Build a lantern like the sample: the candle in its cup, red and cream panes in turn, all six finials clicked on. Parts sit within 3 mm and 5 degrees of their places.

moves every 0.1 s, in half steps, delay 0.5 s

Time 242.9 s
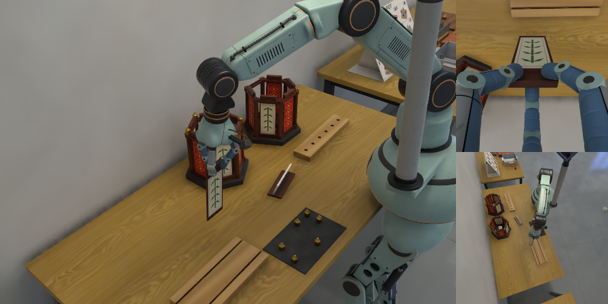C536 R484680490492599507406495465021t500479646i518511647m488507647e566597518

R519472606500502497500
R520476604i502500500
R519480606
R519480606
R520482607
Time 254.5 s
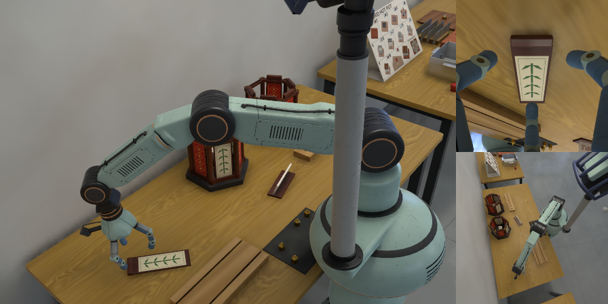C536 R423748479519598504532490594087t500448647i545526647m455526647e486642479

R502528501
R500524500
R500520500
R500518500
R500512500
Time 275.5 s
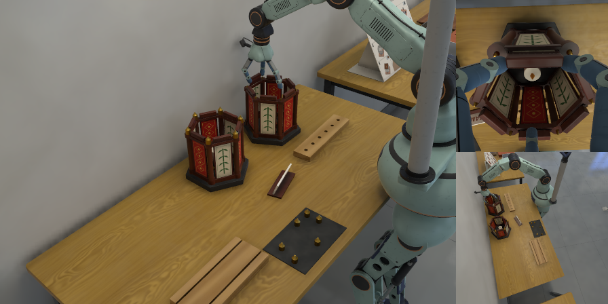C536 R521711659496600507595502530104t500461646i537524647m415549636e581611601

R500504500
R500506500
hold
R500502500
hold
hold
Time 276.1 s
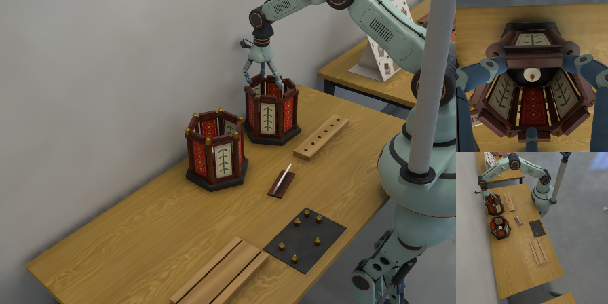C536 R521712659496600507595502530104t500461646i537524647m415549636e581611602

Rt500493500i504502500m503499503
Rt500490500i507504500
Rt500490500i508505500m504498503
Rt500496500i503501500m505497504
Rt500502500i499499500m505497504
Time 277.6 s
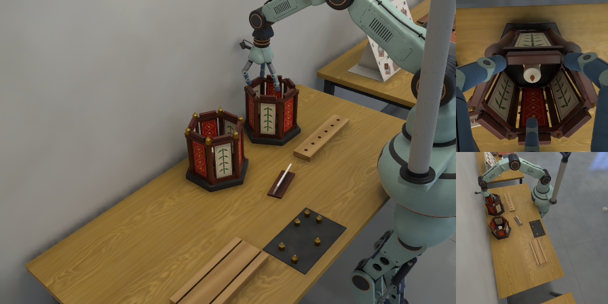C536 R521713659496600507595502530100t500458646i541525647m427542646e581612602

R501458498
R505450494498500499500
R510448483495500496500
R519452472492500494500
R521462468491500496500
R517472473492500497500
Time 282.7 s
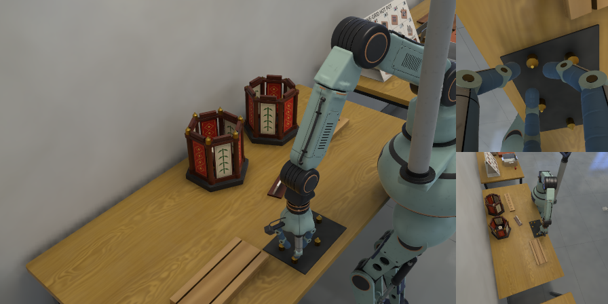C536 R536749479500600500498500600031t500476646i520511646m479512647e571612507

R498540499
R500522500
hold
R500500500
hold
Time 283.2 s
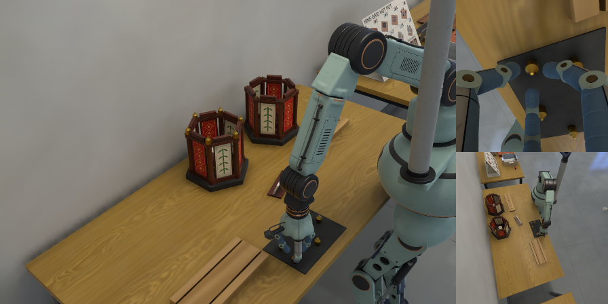C536 R536755479500600500498500600031t500476646i520511646m479512647e569615506

Rt500505500i495498500m505497500
Rt500504500i499499500m502499500
Rt500506498i492496497m508495497
Rt500505500i496498500m504497500
hold
Ri499499501m502499501
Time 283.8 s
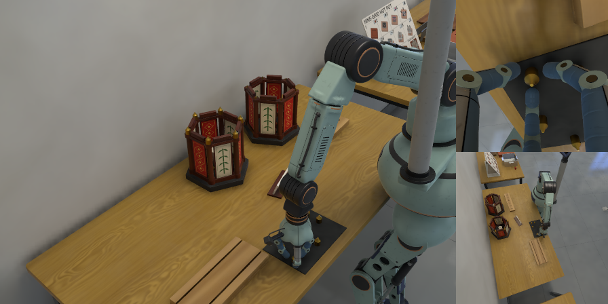C536 R536759479500600500498500600031t500476646i520511646m480512647e568620505

Rt500504500i497498500m504498500
Rt500502499i497498499m504498498
Rt500506497i492496496m508495495
Rt500509495i488493493m513492492
Ri488493493
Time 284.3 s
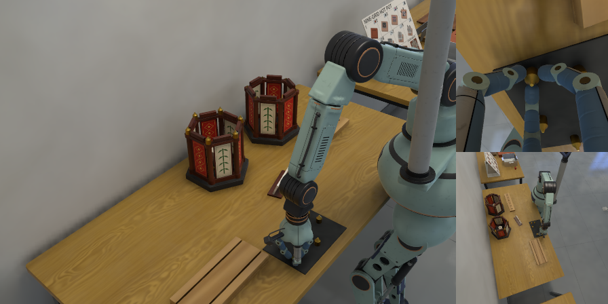C536 R536759479500600500498500600017t500484646i514508646m485508647e568619505

R500494500t500509495
R500486500i488494493
R500472503
R500458507t500509496
R499450529
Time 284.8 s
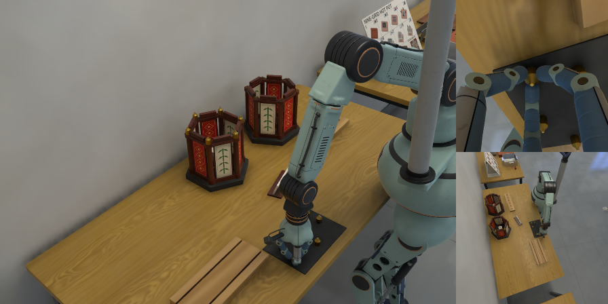C536 R536759479500600500498500600012t500486646i512507646m488507646e568620505

R497448555500498500500
R495450581501496498500
R494452595501496498500
R494456602500496500500t500510495i488493493m513492492
R494460605502494501500t500511494i486492491m515491491
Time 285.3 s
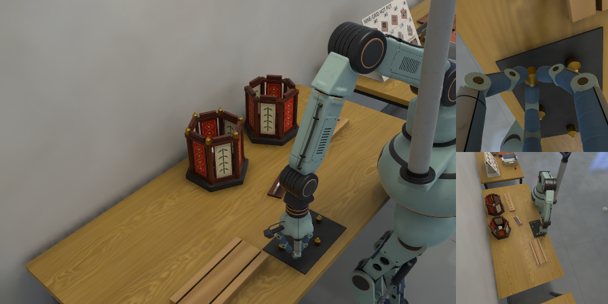C536 R536752480500600500498500600012t500486645i512507645m488507646e569615507

R494462605t500513493i484491490m516490489
R494462605501496498500m516490490
R494464605501494498500
R493464607
R494466605502496501500
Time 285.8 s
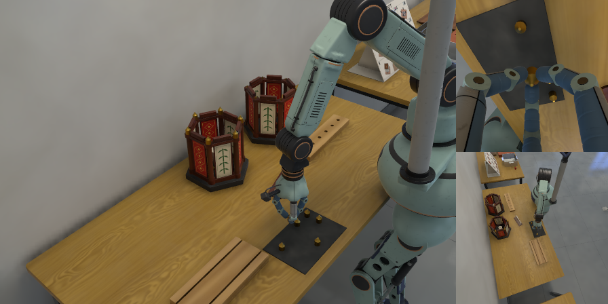C536 R534739504500600499495501600012t500486646i512507645m488507646e572601522

R491468606502494501500
R493468607503494500500
R493468607501496498500
R493470607501496498500
R493470607502494501500
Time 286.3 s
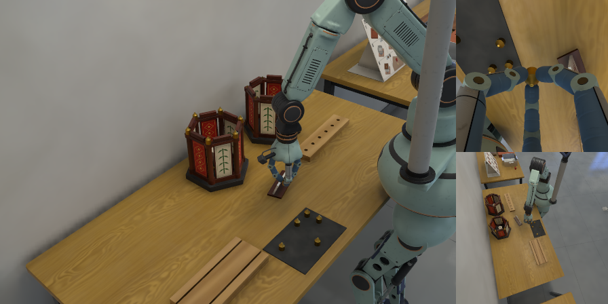C536 R533729533500600499491501600012t500486645i512507645m488507645e576592541

R491470606502494501500
R493472607
R492472608503496500500
R492474608503494500500
R492474608501494498500
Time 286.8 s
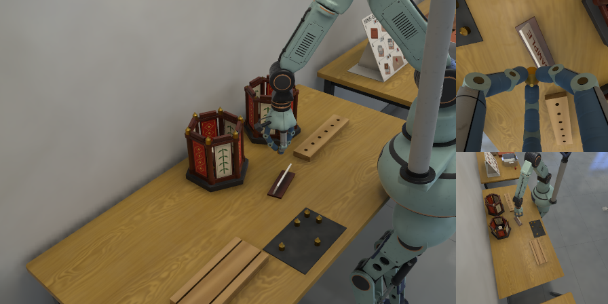C536 R531720562500600499486501599012t500486645i512507645m488507645e582588557

R493474607500496500500
R492476608502496501500
R493478610503494500500
R493478610501494498500
R492478608500494500500
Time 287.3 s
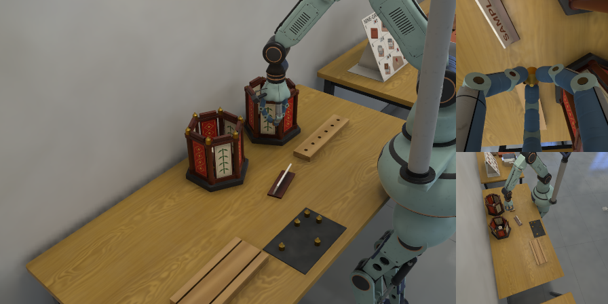C536 R529713591500600500481500598012t500486645i512507645m488507645e586587570

R492480608502496501500
R493482610502496501500
R492484611502494501500
R492486611502494501500
R492492611503496500500
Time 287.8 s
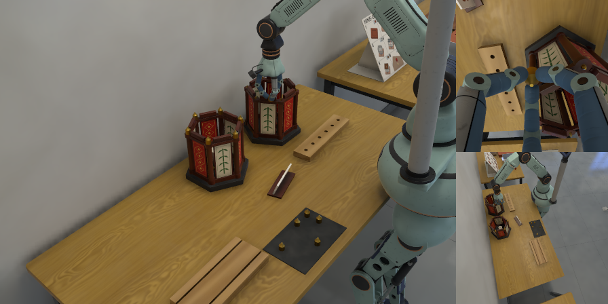C536 R528706621501600499476501597012t500486645i512507645m488507645e587591582

R493498610501496498500
R493512597500496500500
R494524578502496501500
R497534545
R498536516
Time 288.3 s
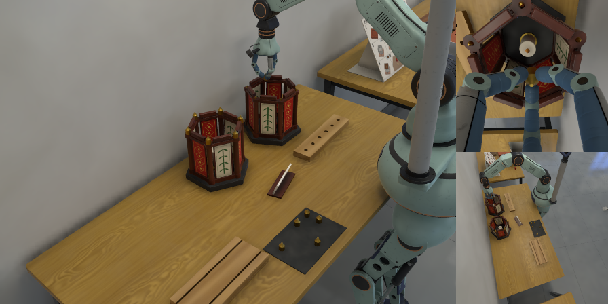C536 R526702651500600499471500596012t500486645i512507645m488507645e585602596

R499524502
hold
hold
hold
hold
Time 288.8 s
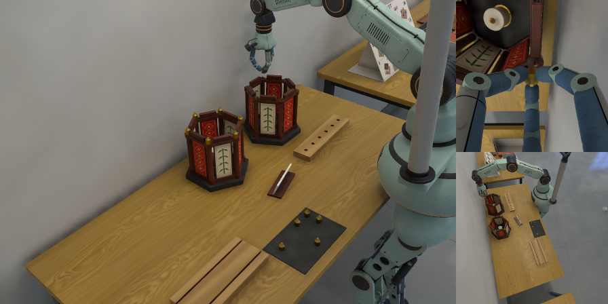C536 R525707671500600499469501595012t500486645i512507645m488507645e582620610

hold
R498498499
hold
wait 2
R498504503
R495506506
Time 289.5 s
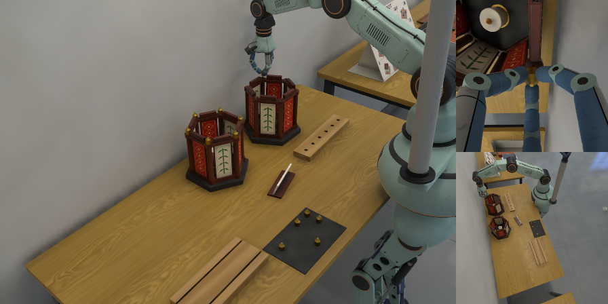C536 R525709671500600500469500595012t500486645i512507645m488507645e582621610

R496506505
R499506502
R500510500
R500514500
R500510500
hold
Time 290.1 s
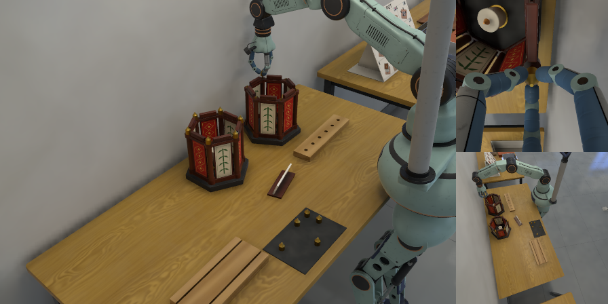C536 R524710672500600500469500595012t500486645i512507645m488507645e581623610

hold
Rt500517491i479489486m521487486
Rt500529480i466481469m534480469
Rt500537470i459477453m542476453
R500508500i459477453m542475452
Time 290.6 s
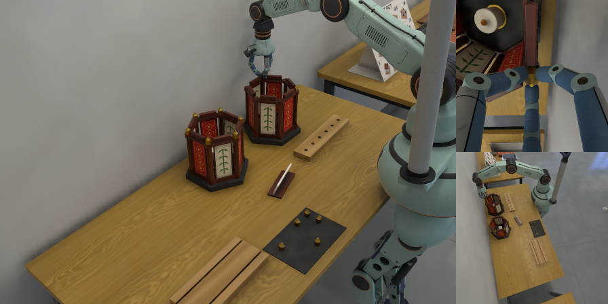C536 R524712672500600500469500595012t500486645i512507645m488507645e581624611

R500518500t500534472i461477457m541476455
R500522500t500529478i465479466m537478464
R501530498t500529479
R500534500t500532475i462477460m540477458
R500538500t500535472i459476454m542475452
hold
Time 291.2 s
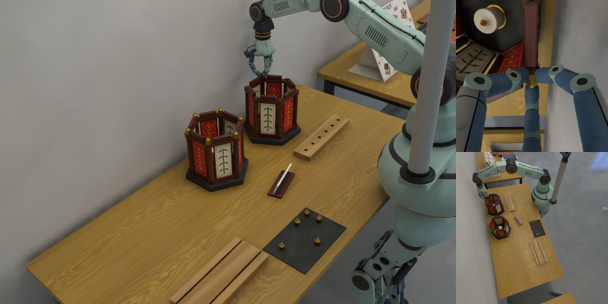C536 R524713672500600500469500595010t500488644i510507644m488507645e581624611

hold
R502520501
R502506501
R499504502
hold
hold
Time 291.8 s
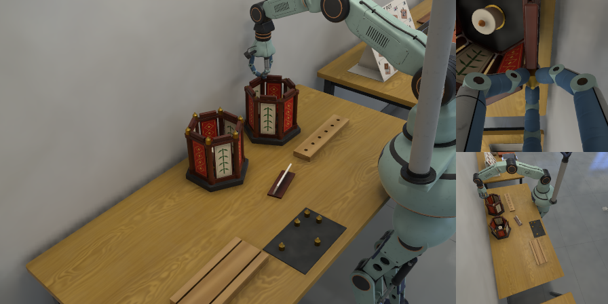C536 R524714672499600501469499595009t500488643i511507644m488507644e581625611

Rt500528480i466480468m536479467
Rt500510495i486492492m515492492
Rt500499500i501500500m499500500
Rt500497500i502501500m498501500
Rt500496500i503502500m497502500
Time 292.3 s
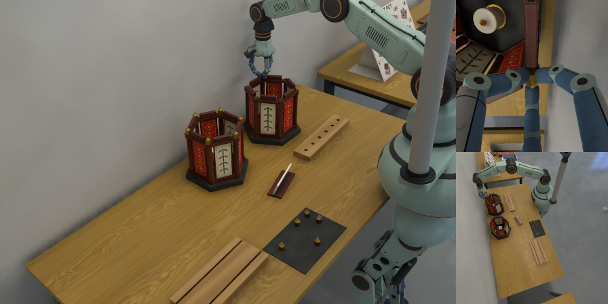C536 R524713672500600500469500595009t500488644i511507644m488507645e581625611

Rt500493501i506504501m494504501
Rt500491502i508505502m493504501
Rt500495502i506503502m495503501
Rt500498501i503501501
R500496500
R500490500
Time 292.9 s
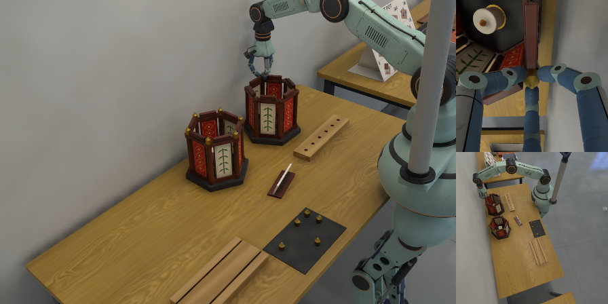C536 R524714672500600500469500595018t500483644i514508645m485509645e581625611

R500476500
R501462498t500499500
R501446496
R502440491500498500500
R505450464500492500500
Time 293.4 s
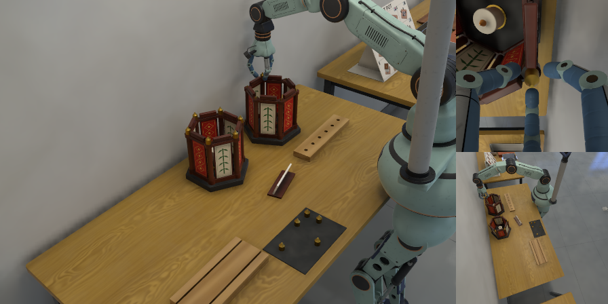C536 R524713672500600500469500595031t500477646i521512646m479512646e581625611

R508472432500486500500
R512490407500484500500
R515504396498482499500
R514514394498480499500
R511518394498480499500
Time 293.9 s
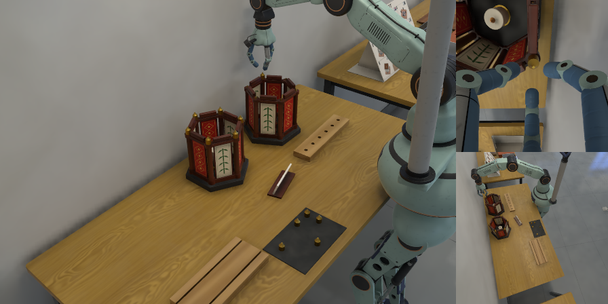C536 R525701670500600500468500595032t500476646i521512646m479512646e582619609

R511522394500480500500
R514524394500480500500
R515526396498480499500
R513528395498480499500
R513528398498480499500
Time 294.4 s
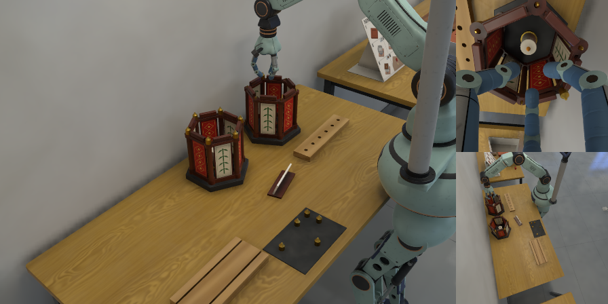C536 R527700644500600500452500588032t500476646i521512646m479512646e586600595

R513528398498482499500
R512530400498482499500
R512532400497480500500
R512534400499480502500
R512534400500482500500
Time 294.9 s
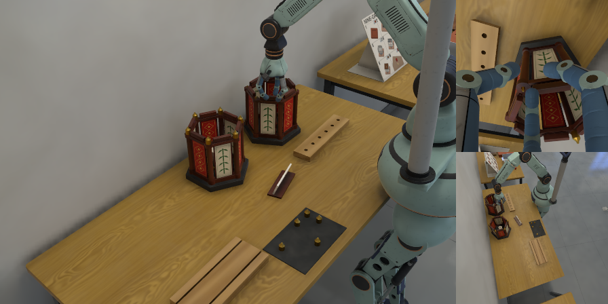C536 R531707615500600501436499577032t500476646i521512646m479512646e588590582

R512534397498482499500
R512534397498480499500
R512536400498480499500
R514538401497482500500
R514538401499482502500
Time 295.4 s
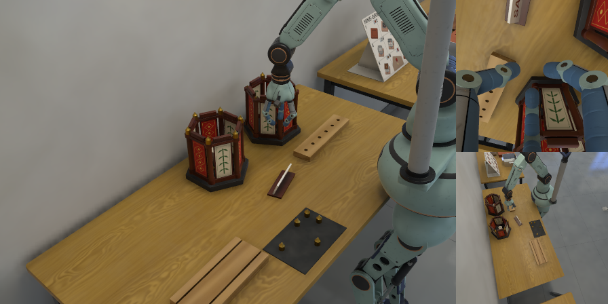C536 R534716588500600501423499564032t500476646i521512646m479512646e587586571

R512538400500480500500
R512540400498480499500
R513540402497482500500
R512542404499482502500
R512544404500482500500
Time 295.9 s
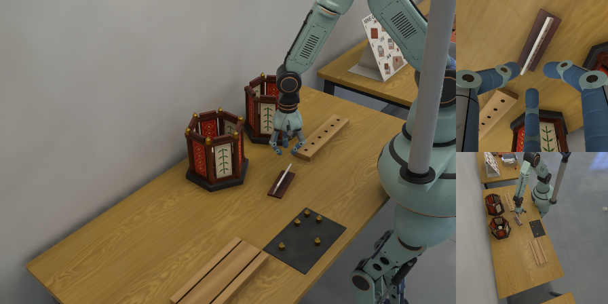C536 R537726560500600500413500550032t500476646i521512646m479512646e582588559

R512546407498482499500
R509548414497484500500
R508542439497488500500
R505534459
R503520482500496500500
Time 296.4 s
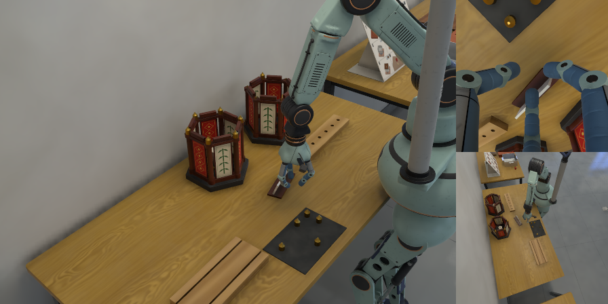C536 R540737533500600501406500533032t500476646i521512646m479512646e574594543

R501506496500498500500
R500500500
hold
hold
hold
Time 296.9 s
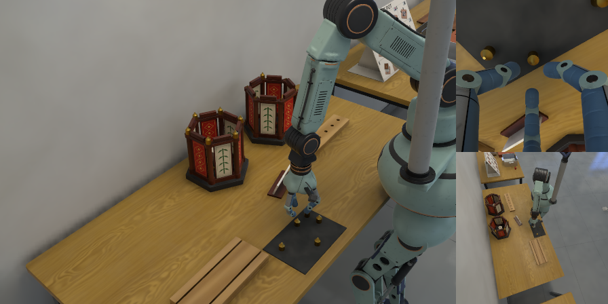C536 R542748516500600500403500523032t500476646i521512646m479512646e569603529

R498512499
R497526500
R497536500
R498538499
R498534499
R500526500
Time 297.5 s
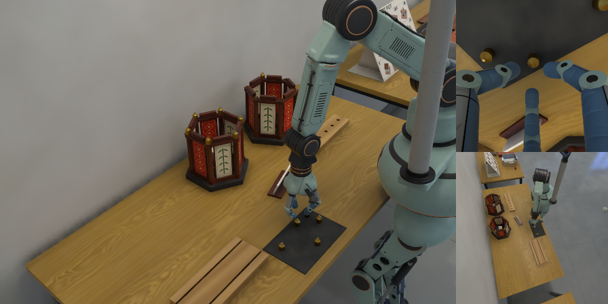C536 R542749515500600500402500522032t500476646i521512646m479512646e568604528

R500514500
R500504500
hold
hold
Rt500512500i490494500m510494500
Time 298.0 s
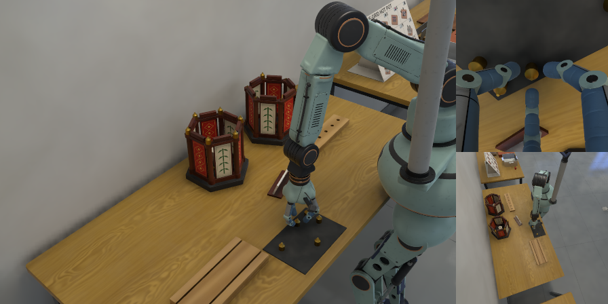C536 R542757515500600500402500522032t500476646i521512646m479512646e563611527

Rt500503499i495497498m504497498
Rt500503500i497498500m503498500
Rt500505500i496498500m504498500
Rt500504501i498499501m502499501
Rt500505500i496498500m504498500
Rt500503498i496498498m504498498
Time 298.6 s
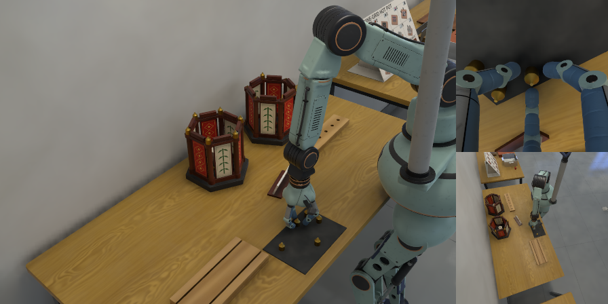C536 R542759515500600500402500522028t500478647i519511647m481511647e563612527

Rt500508495i489494493m511493493
Rt500513493i483490489m517490489
Rt500514493i483490489m518490489
R500498500
R500492500
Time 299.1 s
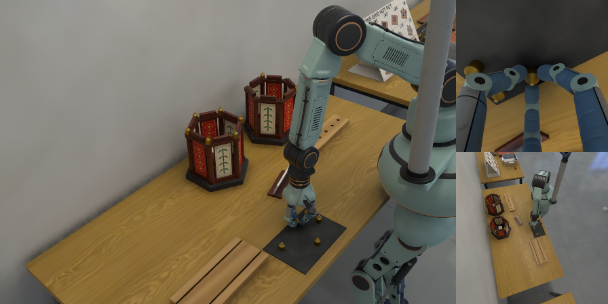C536 R542759515500600500402500522015t500485647i513508647m486508647e563612527

R499478502
R499460502
R496446519500504500500
R491440546500512500500
R485440574500520500500
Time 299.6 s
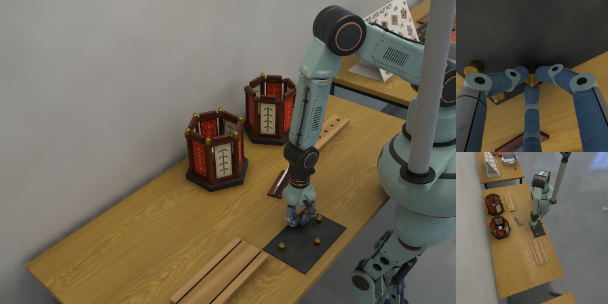C536 R542759515500600500402500522011t500487646i512507645m487507646e563612527

R480442590500524500500
R478448596500524500500
R477452598500524500500
R478454601501526498500
R478456603501526498500
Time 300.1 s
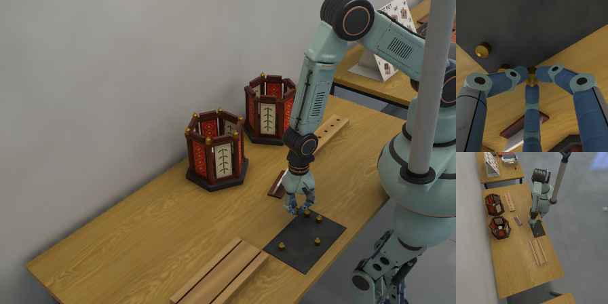C536 R541748520500600500403500526011t500487646i512507645m487507646e568603532

R478458603501526498500
R477460602502526501500
R475460604502526501500
R477462602503526500500
R477462605501526498500
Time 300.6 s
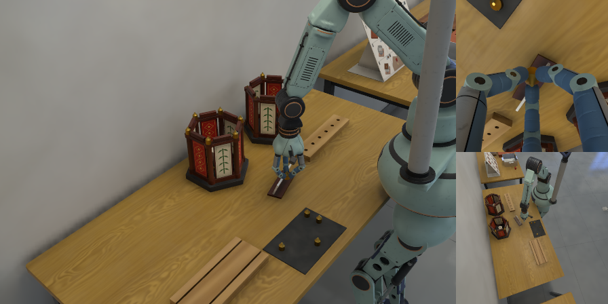C536 R535734546500600499412500547011t500487646i512507645m487507646e575593550

R477464605500526500500
R477466605502526501500
R477466605503526500500
R477466605503526500500
R476468607500528500500
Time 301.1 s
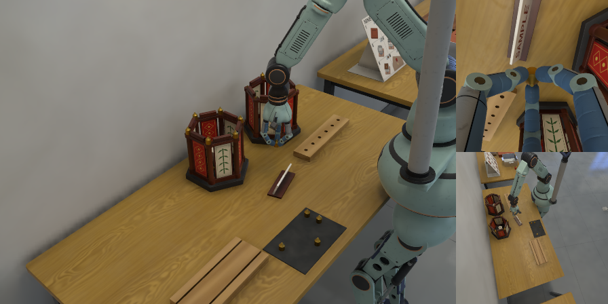C536 R529722574500600500426500568011t500487646i512507645m487507646e581590564

R476470607500526500500
R476472607502526501500
R478478596502524501500m517489489
R483486580502520501500
R487502555500514500500
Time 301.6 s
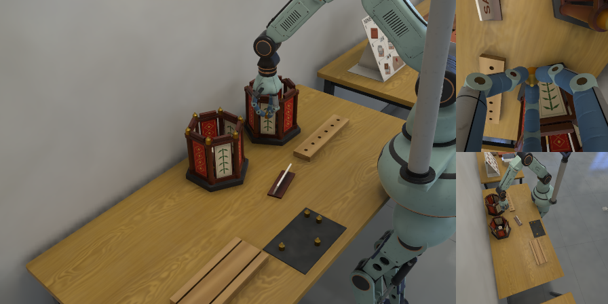C536 R523712603500600500445500584011t500487646i512507645m488507646e583592576

R495520524
R498526506503502500500
hold
hold
hold
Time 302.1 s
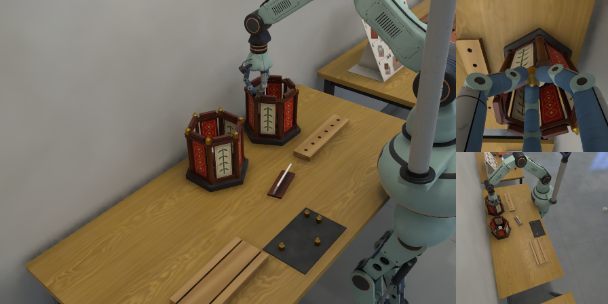C536 R518706630500600499466500594011t500487646i512507645m487507646e581600588

R495500496
R491500496
R492502497
R497504500
R500508500
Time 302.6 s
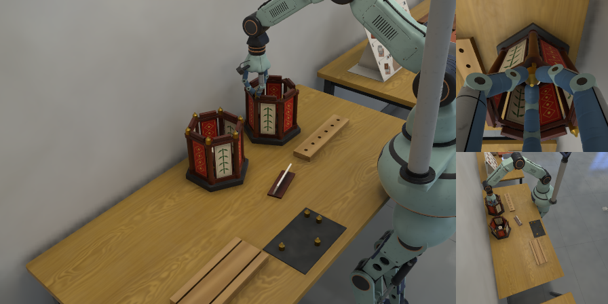C536 R517710633500600500469500595011t500487646i512507645m487507646e579603590

R500512500
R500510500
hold
hold
hold
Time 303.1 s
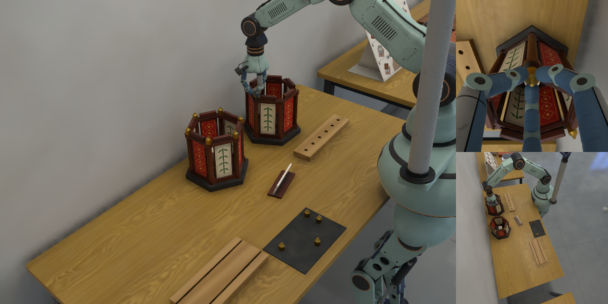C536 R516710632500600500469500595011t500487646i512507645m487507646e578604590

Rt500523485i472484478m529483477
Rt500534473i460477458m540476457
R500504500t500537469i458476452m543475450
R500512500
R500518500
R501524498t500535471
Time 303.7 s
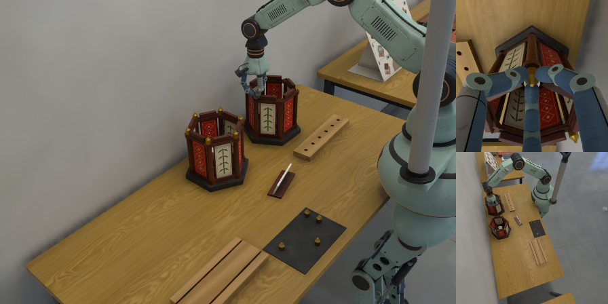C536 R516712633500600500469500595011t500487646i511507645m487507646e578605591

R501530498
R501534498
R502534501
R502534501m542475452
hold
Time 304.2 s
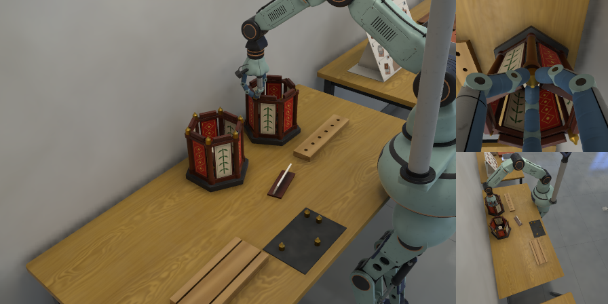C536 R516713633500600501469499595009t500489644i510507645m488507645e578605591

hold
R501518498
R501504498
R500502500
hold
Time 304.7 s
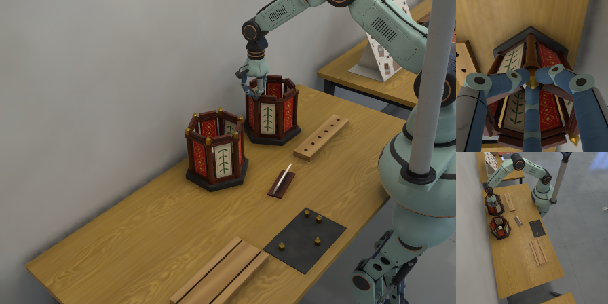C536 R516713633499600501469499595009t500489644i510507644m488508644e577606591

hold
Rt500528480i465479467m536479467
Rt500511495i486492492m515491492
Rt500499500i500501500m499500500
Rt500497500i502501500m498501500
Rt500496499i503502499m497502499
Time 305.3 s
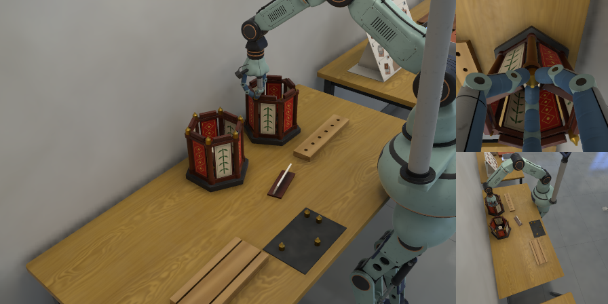C536 R516713632500600501469499595009t500488644i510507644m488507645e578605591

Rt500492500i508504500m494504500
Rt500491501i509505501m493504501
Rt500494502i506503502m496502502
hold
R500498500
R500492500
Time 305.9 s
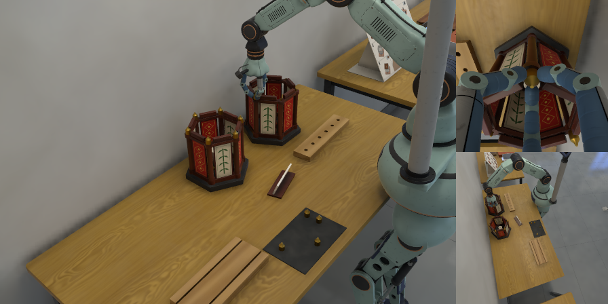C536 R516713632500600500469500595018t500484644i514508645m484509645e578605591

R500478500
R500462500
R500448500
R502442494500498500500
R503458472500492500500
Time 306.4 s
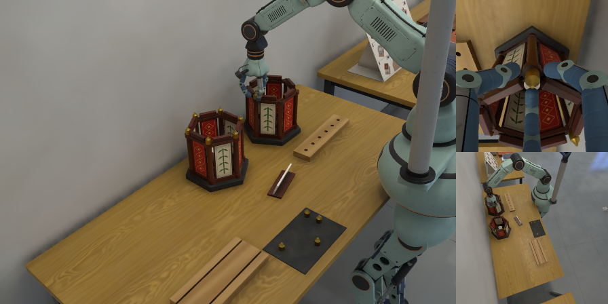C536 R516713632500600500469500595032t500476646i521512647m479512647e578605591

R505480446500486500500
R507498420498480499500
R509510400498476499500
R510520396500474500500
R512524397500472500500
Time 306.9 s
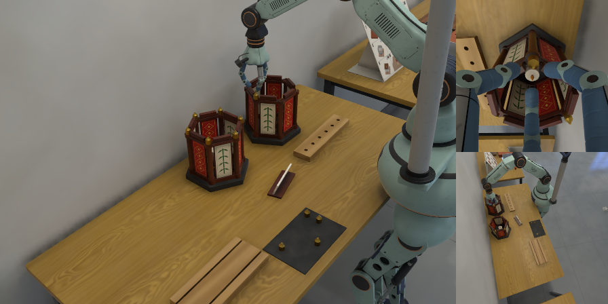C536 R516701631500600501467499595032t500476646i521512647m479512647e581600588

R512526397500472500500
R510528396498474499500
R509528397497474500500
R509530397497472500500
R511532398500474500500
